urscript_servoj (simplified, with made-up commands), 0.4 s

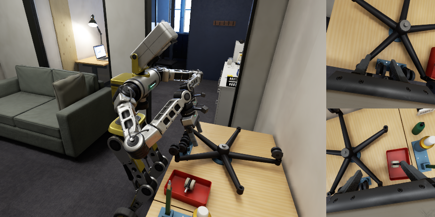R joints 58 50 -41 127 -118 108 57, 430 -219 261, 42 0 -91, 0 -100 0, 110. L joints 84 35 -89 132 59 -94 -84, 379 88 193, 43 0 -90, 0 -100 0, 56. Torso joints 390. Base. Camera 513 -985 767, -29 85 -44, 94 33 3
right: servoj([1.0043, 0.8784, -0.7219, 2.2215, -2.0544, 1.8829, 1.0017])
right: rq_move(0)
left: servoj([1.4681, 0.6106, -1.5598, 2.3003, 1.0379, -1.6372, -1.4699])
left: rq_move(124)
set_torso([0.390])
set_base([0.000, 0.000, 0.0000])

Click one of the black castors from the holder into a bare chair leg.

left: servoj([1.3361, 0.5087, -1.7030, 2.3592, 0.8296, -1.6701, -1.2859])
set_base([0.000, 0.000, 0.0002])
